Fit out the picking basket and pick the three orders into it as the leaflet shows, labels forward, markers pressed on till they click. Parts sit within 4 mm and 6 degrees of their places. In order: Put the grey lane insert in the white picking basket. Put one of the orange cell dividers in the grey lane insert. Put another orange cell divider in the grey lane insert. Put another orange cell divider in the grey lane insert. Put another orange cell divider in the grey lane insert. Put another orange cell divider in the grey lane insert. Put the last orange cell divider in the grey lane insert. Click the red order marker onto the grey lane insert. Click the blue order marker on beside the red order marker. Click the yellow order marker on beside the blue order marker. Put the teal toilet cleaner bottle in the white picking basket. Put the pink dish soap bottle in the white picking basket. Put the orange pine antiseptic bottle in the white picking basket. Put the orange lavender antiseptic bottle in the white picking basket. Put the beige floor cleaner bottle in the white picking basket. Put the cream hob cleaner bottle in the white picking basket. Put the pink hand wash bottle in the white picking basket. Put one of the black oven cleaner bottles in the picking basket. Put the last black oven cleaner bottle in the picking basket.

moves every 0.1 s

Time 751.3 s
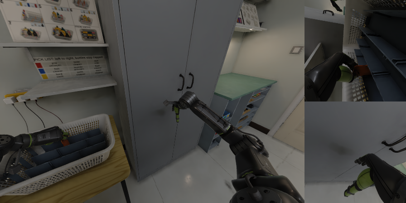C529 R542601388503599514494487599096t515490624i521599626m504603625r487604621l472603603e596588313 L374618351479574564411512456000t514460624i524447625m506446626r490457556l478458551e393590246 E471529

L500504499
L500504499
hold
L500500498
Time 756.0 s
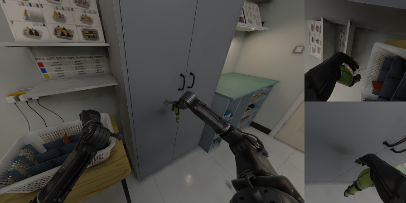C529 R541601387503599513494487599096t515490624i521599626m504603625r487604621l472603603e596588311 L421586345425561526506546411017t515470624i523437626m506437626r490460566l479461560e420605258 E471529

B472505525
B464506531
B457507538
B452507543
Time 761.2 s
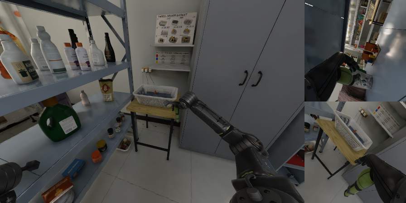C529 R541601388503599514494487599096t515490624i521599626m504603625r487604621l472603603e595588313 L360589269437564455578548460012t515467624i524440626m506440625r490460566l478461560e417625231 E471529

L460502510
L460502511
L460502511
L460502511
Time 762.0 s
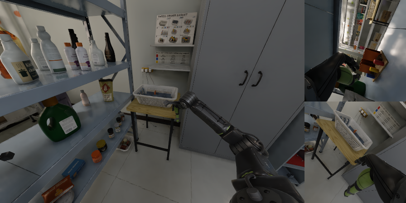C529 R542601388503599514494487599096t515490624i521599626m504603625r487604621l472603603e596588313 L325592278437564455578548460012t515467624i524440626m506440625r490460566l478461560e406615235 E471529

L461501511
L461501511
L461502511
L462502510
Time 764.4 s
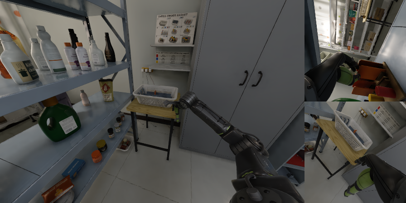C529 R542601388503599514494487599096t515490624i521599626m504603625r487604621l472603603e596588313 L294598287445569453583537458012t515467624i524440626m506440625r490460566l478461560e394590246 E471529

L497508500500501497500
L499509499500500499500
L500506499
hold
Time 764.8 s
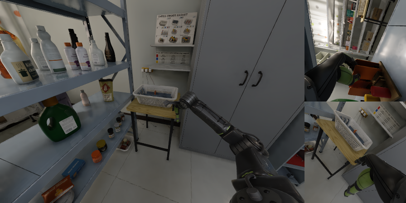C529 R542601388503599514494487599096t515490624i521599626m504603625r487604621l472603603e596588313 L294601287446570453583536457012t515467624i524440626m506440625r490460566l478461560e393589246 E471529

hold
hold
hold
hold
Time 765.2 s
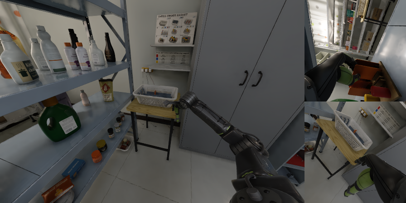C529 R542601388503599514494487599096t515490624i521599626m504603625r487604621l472603603e596588313 L294601287446570453583536457012t515467624i524440626m506440625r490460566l478461560e393589246 E471529

hold
Lt500495500i500505500m500505500
hold
Lt500495500i500506500m500506500
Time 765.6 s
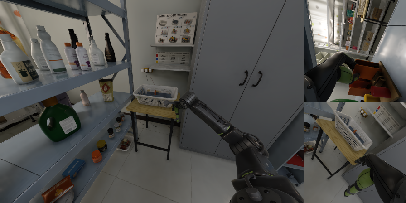C529 R542601388503599514494487599096t515490624i521599626m504603625r487604621l472603603e596588313 L294601287446570453583536457004t515463624i524444626m506444626r490460566l478461560e393589246 E471529

Lt500495500i500506500m500506500
Lt500497499i500502499m500502499
Lt501490496i499504498m500505497r500500498l501500498
Lt502482493i498506497m499507495r500500497
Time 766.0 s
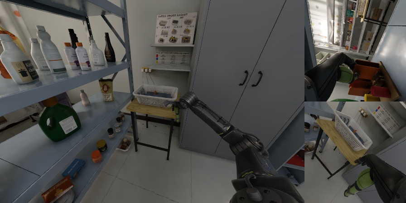C529 R542601388503599514494487599096t515490624i521599626m504603625r487604621l472603603e596588313 L294601287446570453583536457000t515461624i524447625m507445626r490460565l479461559e393589246 E471529

Lt502481492i498507497m499509495l501500497
Lt502481493i498508497m499510495r500500497
Lt503482493r500500497l501500497
R499502496 L500495499500500500500r500500497
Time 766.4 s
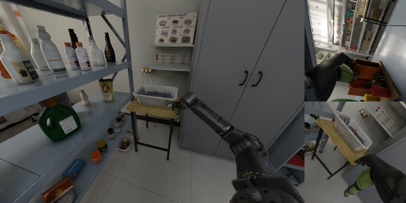C529 R542601387503599514494487599096t515490624i521599626m504603625r487604621l472603603e596588313 L294601287446570453583535457000t515460624i524448625m507445625r490460561l479461555e393589246 E471529

R496510492499499501500 L501489499m499511495r500500497l500500498
R494517488498499503500 L503484498r500500497l500500498
R492522485498499503500 L506483498501500503500
R491526482498499503500 L509483497502500506500r500499498l500499498
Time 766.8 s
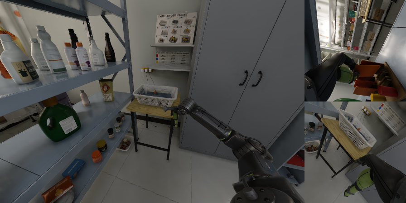C529 R538610382500599511493489599096t515490624i521599626m504603625r487604621l472603603e598591310 L295595287444568453582538458000t516460624i524447625m507447625r491460558l479461553e393590246 E471529

R490528481498499504500 L512482495503500508500
R490528481498499504500 L517483494503500508500
R490528481497498503500 L524487492502499506500m499508495r499499499l500499499
R490528481497498503500 L533492490501500504500e509526486
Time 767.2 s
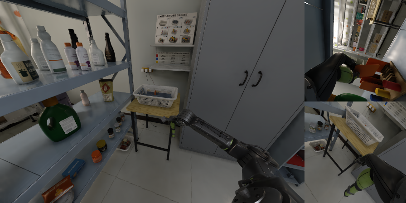C529 R534623374494600507491493599096t515490624i521599626m504603625r487604621l472603603e600595304 L304588284437564456578548459000t516460624i524447625m507447625r490459557l479459551e396599242 E471529

R490528481498498504500 L542497487
R490528481498499504500 L548499485m499508496r500498499l500499499
R489529481497499504500 L551499484500499500500
R490529481497498503500 L550499485
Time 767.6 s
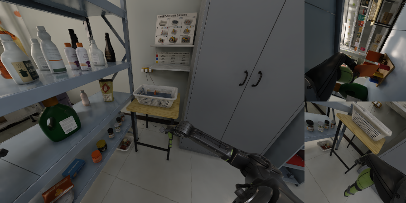C529 R529636366488599503489496599096t515490624i521599626m504603625r487604621l472603603e601601299 L325588278436563457576550459000t516460624i524447625m507447625r490457556l478458551e403612236 E471529

R490528481498498503500 L550500485
R489529481498499504500 L551500485
R489529481497499504500 L551500485
R490528481497498503500 L551500485e516514495
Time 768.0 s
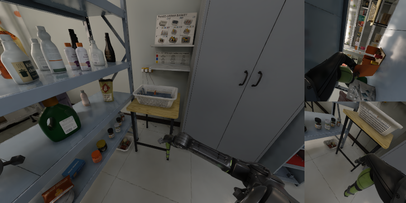C529 R524649357483598498487499599096t515490624i521599626m504603625r487604621l472603603e600607293 L348588272436563457576550459000t516460624i524447625m507447625r490457556l478458550e411621232 E471529

R490528481498498503500 L551499485e521514498
R490528481498499504500 L551499485e525513502
R490528481497499504500 L550500485e526512503
R490529481497498503500 L550499491499500499500e528510506
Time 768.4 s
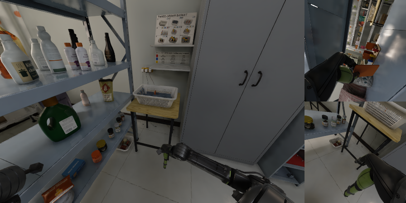C529 R519662349477597494485503599096t515490624i521599626m504603625r487604621l472603603e599612287 L370588266436563457577550459000t516460624i524447625m507447625r490457556l478458550e421627231 E471529

R489529481498498503500 L551496499499503499500e527506511
R489529481498499504500 L545493514498507500500t501482492
R489530480497499504500 L534491531497511500500
R489529482498499503500 L524488542497514500500
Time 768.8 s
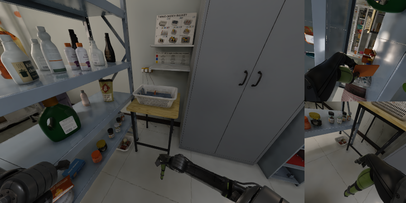C529 R514675341472596490482506598096t515490624i521599626m504603625r487604621l472603603e596618281 L387585275431562464570548448000t515460624i524447625m507447625r490457556l478458550e431628238 E471529

R489529482498498503500e494509489 L519487546498515500500
R489529480498498504500 L517487548498516500500e504486525
R490528481498499504500 L516487547498516500500e495484522
R489528480497499504500 L516487547498516500500e490481521
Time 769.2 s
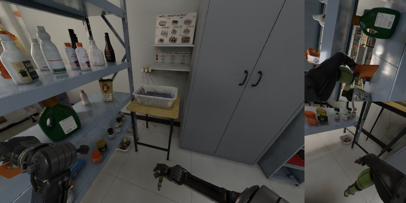C529 R509688332467593486480508598096t515490624i521599626m504603625r487604621l472603603e593622275 L395579296424561479556546431000t515460624i524447625m507447625r490457556l478458550e432622248 E471529

R489528481497498503500 L516488546498516500500e490480520
R489529481498498503500 L516488546498517499500e490480518
R489529481498499503500 L516488545498517500500e486478517
R490527482497499503500 L515489542498518500500e490482514
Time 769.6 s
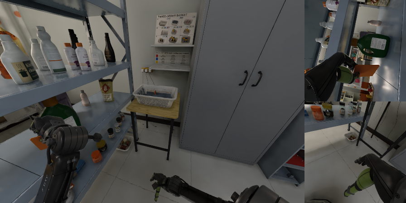C529 R504701324463591481477511597096t515490624i521599626m504603625r487604621l472603603e588627271 L402574317420560496537543418000t515460624i524447625m507447625r490457556l478458550e427613257 E471529

R490525483498499503500 L514491538498519500500e498488511
R491521486499499503500 L513492533498519500500e500492507
R494516488499499502500 L511494527498519500500e496494503
R496510492 L510495522498519500500e484492499
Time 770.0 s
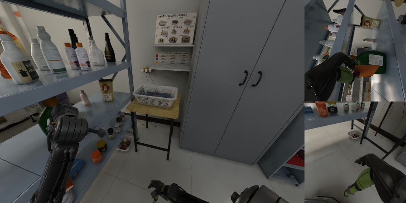C529 R501710318460589478475512596096t515490624i521599626m504603625r487604621l472603603e583630268 L408571332422560516512540409000t515460624i524447625m507447625r490457556l478458550e426608260 E471529

R499504497499500501500 L508497518498519501500e473489495
L507498515498519501500e469488492
L507499514498519500500e468486491
L507499513498519500500e468484490
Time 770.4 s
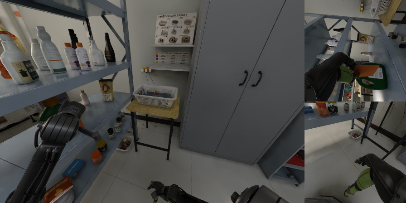C529 R501711318459589477475513596096t515490624i521599626m504603625r487604621l472603603e583630268 L413571340428560535486536408000t515460624i524447625m507447625r490457556l478458550e414602258 E471529

L506499513498519500500e476488491
L506499513498519500500
L506499513498519500500
L506498514498518500500
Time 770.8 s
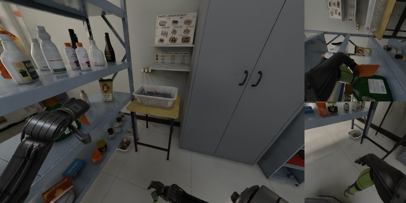C529 R501711318459589478475513596096t515490624i521599626m504603625r487604621l472603603e583630268 L416571347440561551460533414000t515460624i524447625m507447625r490457556l478458550e407598255 E471529

L507498514498519501500
L506498514497519501500
L506498513497518500500
L506498511498516500500
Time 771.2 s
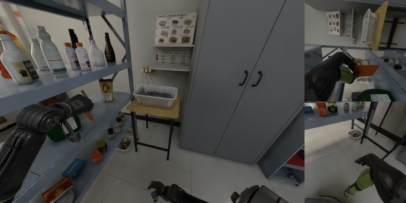C529 R501711318459589478475513596096t515490624i521599626m504603625r487604621l472603603e583630268 L420570354455563563438528427000t515460624i524447625m507447625r490457556l478458550e404594255 E471529

L504498509499513500500
L502498506500508500500t500482493m499507497
hold
hold
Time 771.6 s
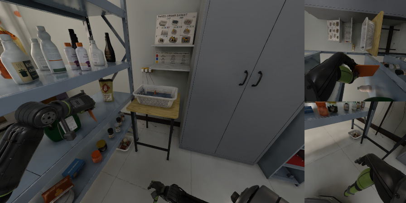C529 R501711318459589478475513596096t515490624i521599626m504603625r487604621l472603603e583630268 L421570357461563567431528433000t515460624i524447625m506447625r490457556l478458550e403592256 E471529

hold
hold
hold
R500498499
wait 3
B502500498
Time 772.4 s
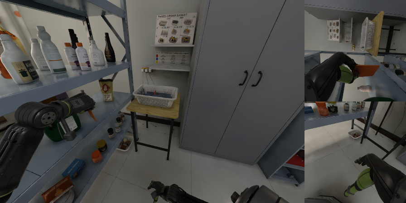C529 R501711318459589478475513596096t515490624i521599626m504603625r487604621l472603603e583630268 L421570357461563567431528433000t515460624i524447625m506447625r490457556l478458550e403592256 E471529

B507498494
B515496487
B523493480
B531491473
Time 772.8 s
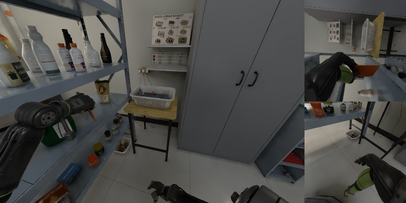C529 R501710319459589478475512596096t515490624i521599626m504603625r487604621l472603603e583630269 L421570357461563567431528433000t515460624i524447625m506447625r490457556l478458550e403592257 E471529

R500500501 B538489466
B543487461
B549484456
B554483452
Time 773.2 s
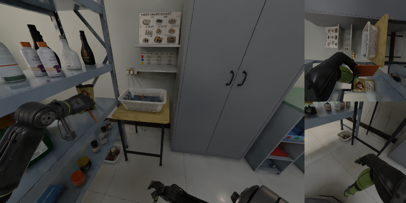C529 R501710319459589478475513596096t515490624i521599626m504603625r487604621l472603603e584630269 L421570357461563567431528433000t515460624i524447625m506447625r490457556l478458550e403592256 E471529

B559482448
B561481445
B563479443
B565479442
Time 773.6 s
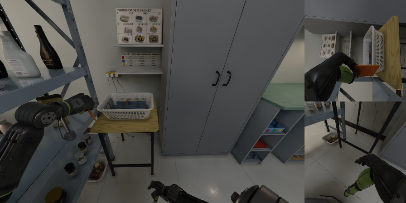C529 R501710318460589478475513596096t515490624i521599626m504603625r487604621l472603603e584630268 L421570357461563567431528433000t515460624i524447625m506447625r490457556l478458550e403592256 E471529

B565479441
B564479442
B563480444
B560481446
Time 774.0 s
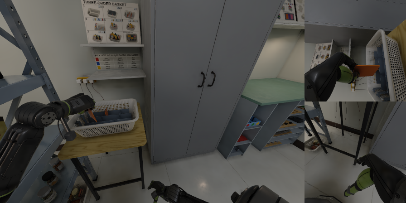C529 R501710318459589478475513596096t515490624i521599626m504603625r487604621l472603603e584630268 L421570357461563567431528433000t515460624i524447625m506447625r490457556l478458550e403592256 E471529

B556482449
B552483454
B547485458
B542487462
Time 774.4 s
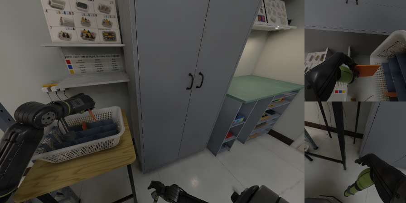C529 R501710318459589477475513596096t515490624i521599626m504603625r487604621l472603603e584630267 L422570356461563567431528433000t515460624i524447625m506447625r490457556l478458550e403592255 E471529

B535490468
B528492475
B521494482
B513497489
